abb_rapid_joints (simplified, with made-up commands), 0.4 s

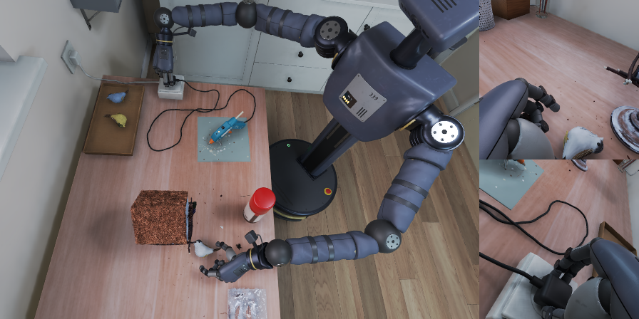R joints 53 68 -47 51 111 -79 -80, 523 -559 70, 2 -1 -100, 58 81 1, 31, tips 15 22 124, 24 68 125, 6 68 124, -10 42 56, -22 42 51. L joints 61 27 -66 62 51 -31 73, 762 114 58, 24 -67 -70, -94 -34 0, 47, tips 15 -5 125, 15 -89 125, 6 -44 74, -10 -40 66, -21 -39 59. Torso joints 643. Camera 814 146 908, -34 -27 -90, -80 58 13
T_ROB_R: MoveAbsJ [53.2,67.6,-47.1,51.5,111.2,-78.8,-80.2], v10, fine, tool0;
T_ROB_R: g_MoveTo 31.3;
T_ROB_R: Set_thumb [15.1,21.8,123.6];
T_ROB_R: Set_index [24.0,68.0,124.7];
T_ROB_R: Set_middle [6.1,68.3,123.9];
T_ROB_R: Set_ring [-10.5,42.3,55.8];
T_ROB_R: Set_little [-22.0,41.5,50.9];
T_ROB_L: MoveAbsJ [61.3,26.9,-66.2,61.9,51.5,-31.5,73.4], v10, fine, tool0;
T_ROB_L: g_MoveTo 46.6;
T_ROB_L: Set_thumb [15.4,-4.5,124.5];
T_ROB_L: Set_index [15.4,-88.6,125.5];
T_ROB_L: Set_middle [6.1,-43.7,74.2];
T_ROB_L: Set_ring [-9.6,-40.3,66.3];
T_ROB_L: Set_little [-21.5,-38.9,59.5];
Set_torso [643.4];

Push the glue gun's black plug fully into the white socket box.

T_ROB_R: MoveAbsJ [55.1,68.4,-49.7,52.1,112.1,-79.1,-79.6], v30, fine, tool0;
T_ROB_R: g_MoveTo 16.5;
T_ROB_R: Set_thumb [20.4,65.0,105.0];
T_ROB_R: Set_index [21.1,46.1,117.3];
T_ROB_R: Set_middle [5.3,48.3,115.9];
T_ROB_R: Set_ring [-10.7,42.6,55.5];
T_ROB_R: Set_little [-21.5,41.5,50.8];
T_ROB_L: MoveAbsJ [61.4,26.9,-66.2,62.1,51.4,-31.6,73.4], v10, fine, tool0;
T_ROB_L: Set_thumb [15.4,-4.4,124.5];
T_ROB_L: Set_index [15.4,-88.7,125.5];
T_ROB_L: Set_middle [6.1,-43.6,73.6];
T_ROB_L: Set_ring [-9.7,-40.4,66.7];
T_ROB_L: Set_little [-21.8,-38.8,59.5];
